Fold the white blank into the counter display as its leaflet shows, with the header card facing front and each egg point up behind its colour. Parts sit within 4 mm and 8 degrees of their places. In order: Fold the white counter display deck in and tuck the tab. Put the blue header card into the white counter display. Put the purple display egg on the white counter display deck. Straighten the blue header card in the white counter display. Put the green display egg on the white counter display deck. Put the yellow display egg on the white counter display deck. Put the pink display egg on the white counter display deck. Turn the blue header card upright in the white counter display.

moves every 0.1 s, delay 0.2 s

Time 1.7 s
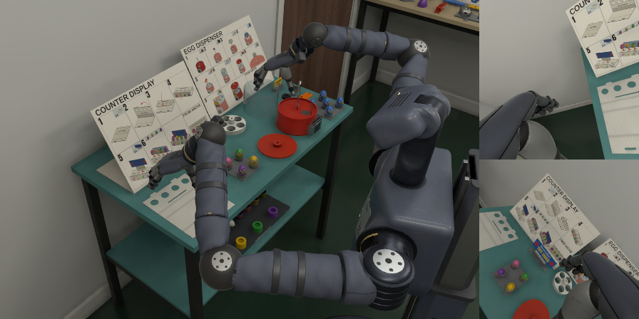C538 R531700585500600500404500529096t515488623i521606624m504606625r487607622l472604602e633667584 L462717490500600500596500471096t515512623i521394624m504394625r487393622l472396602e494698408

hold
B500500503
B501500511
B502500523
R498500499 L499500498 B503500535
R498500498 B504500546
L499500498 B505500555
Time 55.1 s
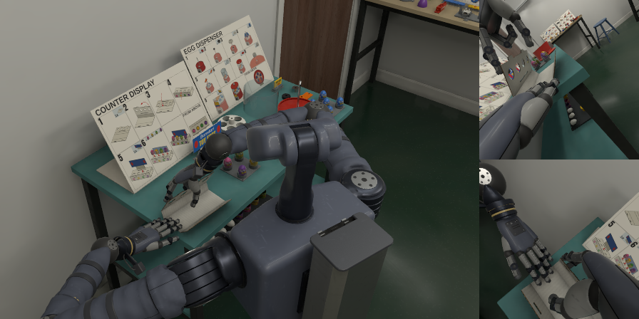C538 R468751506503599484406508533065t515535624i524619618m504613625r491534565l480534560e560701546 L444786489521594526441534427030t555396574i527357597m505346601r483355598l460377585e406730385

R512524488505500508500
R509524491507500507500i500499501
R507523493507500506500e504518498 Li499509509
R506519494509498504500 Lr500508509
R504513495512496503500
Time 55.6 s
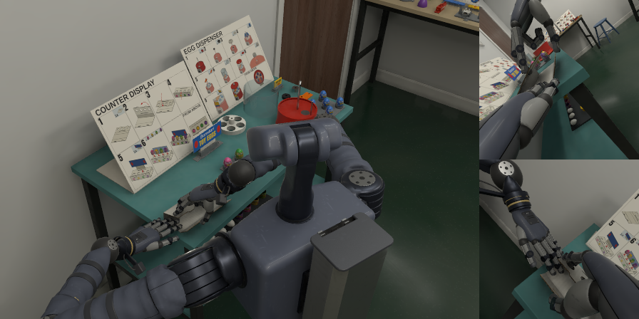C538 R474762500488599492406492533065t515536624i524619618m504613625r491534565l480534560e567710546 L444786489521594526441534427030t555396574i527357597m504346601r482355598l460377585e406730385

R500512497511498504500
R497512500508501506500i501500500 Lr500510510
R495510503505502505500i501500500m500500499
R494506506503500503500i501500500
R495503510501495500500 Li499509508
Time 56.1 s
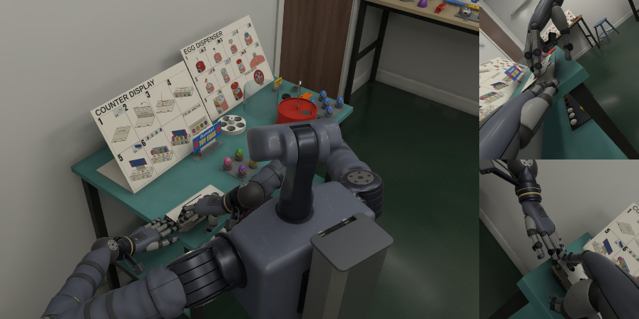C538 R476768498479597509407477529064t515536624i524616620m504613625r491534565l480534560e566718545 L444786489521594526441534427030t555396574i527357597m504346602r482355598l460377585e406730385

R497501513498489498500 Lr500510509
R498498515496487495500e515472506
R498496514494487492500 Li499509509r500509508
R497496512495489492500i499500500m500500501 Li499508508r500508507
R497497510496491494500m499499501 Lm500528522
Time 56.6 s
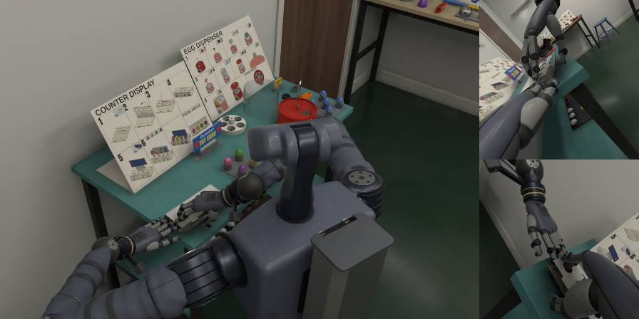C538 R475768503480598504403480514064t515535624i525616620m505612624r491534565l480534560e571713546 L444785489521594526441534427029t555396574i527357597m504347602r482356598l460377585e406730385

R497498509496492494500 Li499509509r500508508
R497498509496493494500t500499500m498501500 Lm500528522
R497498510497492493500t499497500m497503500
R496499511497490493500t498496500m497505499 Lr500509509
R495499511498491495500t497496500 Lm499528522
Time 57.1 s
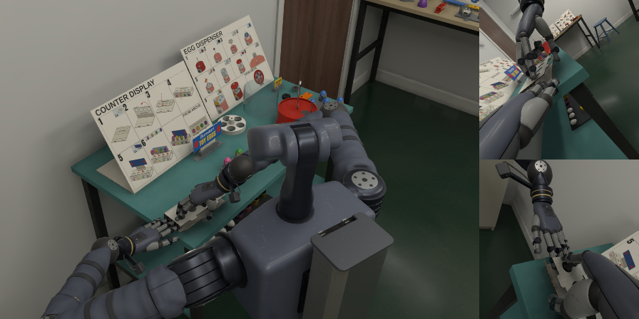C538 R475766507492600495400491498064t516535624i524616620m504611625r491534565l480534560e571700547 L444786489521594526441533427030t555396574i527357597m504346601r482355597l460377585e406730386

R495500509499493496500t498498500e492486498
R496501506t499501499m499503498 Li499510510
R497502504500499499500t500503499m500502498 Lm500527522
R497502503
Li499509510r501509510
